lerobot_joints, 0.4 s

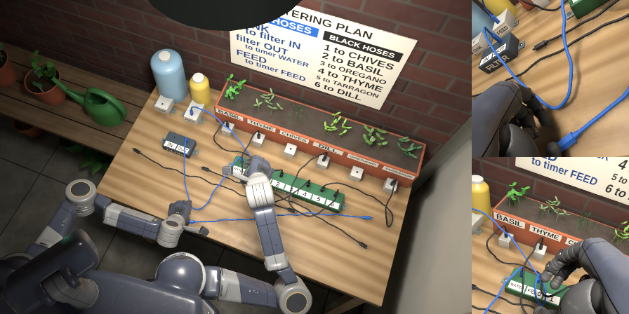R joints 92 78 -56 112 80 -85 46, 426 -380 1122, 16 34 -93, 91 -43 0, 28, tips 15 25 125, 24 68 125, 6 68 126, -10 40 66, -22 39 60. L joints -19 69 -95 87 33 -93 103, 356 -171 873, 0 0 -100, -99 11 0, 11, tips 17 -29 106, 18 -65 108, 6 -44 74, -10 -40 66, -22 -39 59. Torso joints 587. Base. Camera -101 -368 2372, 42 1 -91, 0 -100 -2
{"right_j1.pos": 91.8, "right_j2.pos": 78.2, "right_j3.pos": -56.0, "right_j4.pos": 111.8, "right_j5.pos": 80.4, "right_j6.pos": -84.5, "right_j7.pos": 46.3, "right_grip.pos": 29, "right_thumb_x.pos": 14.6, "right_thumb_y.pos": 25.0, "right_thumb_z.pos": 124.7, "right_index_x.pos": 24.0, "right_index_y.pos": 68.4, "right_index_z.pos": 125.5, "right_middle_x.pos": 6.1, "right_middle_y.pos": 67.9, "right_middle_z.pos": 125.8, "right_ring_x.pos": -9.8, "right_ring_y.pos": 40.3, "right_ring_z.pos": 65.5, "right_little_x.pos": -21.6, "right_little_y.pos": 39.0, "right_little_z.pos": 59.5, "left_j1.pos": -19.1, "left_j2.pos": 69.2, "left_j3.pos": -94.6, "left_j4.pos": 87.0, "left_j5.pos": 33.1, "left_j6.pos": -92.8, "left_j7.pos": 102.7, "left_grip.pos": 11, "left_thumb_x.pos": 17.4, "left_thumb_y.pos": -28.8, "left_thumb_z.pos": 106.4, "left_index_x.pos": 17.6, "left_index_y.pos": -65.2, "left_index_z.pos": 107.8, "left_middle_x.pos": 6.4, "left_middle_y.pos": -43.6, "left_middle_z.pos": 74.2, "left_ring_x.pos": -10.0, "left_ring_y.pos": -40.2, "left_ring_z.pos": 66.3, "left_little_x.pos": -21.6, "left_little_y.pos": -39.4, "left_little_z.pos": 59.1, "t1.pos": 586.9, "forward.pos": 0.0, "left.pos": 0.0, "turn_left.pos": 0.0}

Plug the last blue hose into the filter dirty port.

{"right_j1.pos": 91.8, "right_j2.pos": 78.2, "right_j3.pos": -56.0, "right_j4.pos": 111.7, "right_j5.pos": 80.4, "right_j6.pos": -84.5, "right_j7.pos": 46.3, "right_grip.pos": 29, "right_thumb_x.pos": 14.8, "right_thumb_y.pos": 24.8, "right_thumb_z.pos": 124.7, "right_index_x.pos": 23.9, "right_index_y.pos": 68.5, "right_index_z.pos": 125.4, "right_middle_x.pos": 6.0, "right_middle_y.pos": 68.0, "right_middle_z.pos": 125.8, "right_ring_x.pos": -9.9, "right_ring_y.pos": 40.3, "right_ring_z.pos": 65.2, "right_little_x.pos": -21.4, "right_little_y.pos": 38.9, "right_little_z.pos": 59.5, "left_j1.pos": -16.9, "left_j2.pos": 68.5, "left_j3.pos": -96.6, "left_j4.pos": 89.0, "left_j5.pos": 31.5, "left_j6.pos": -88.6, "left_j7.pos": 99.4, "left_grip.pos": 11, "left_thumb_x.pos": 17.4, "left_thumb_y.pos": -28.7, "left_thumb_z.pos": 106.4, "left_index_x.pos": 17.6, "left_index_y.pos": -64.6, "left_index_z.pos": 108.2, "left_middle_x.pos": 6.3, "left_middle_y.pos": -43.6, "left_middle_z.pos": 74.4, "left_ring_x.pos": -10.0, "left_ring_y.pos": -40.2, "left_ring_z.pos": 66.5, "left_little_x.pos": -21.3, "left_little_y.pos": -39.4, "left_little_z.pos": 58.9, "t1.pos": 586.9, "forward.pos": 0.2, "left.pos": -0.1, "turn_left.pos": 0.0}
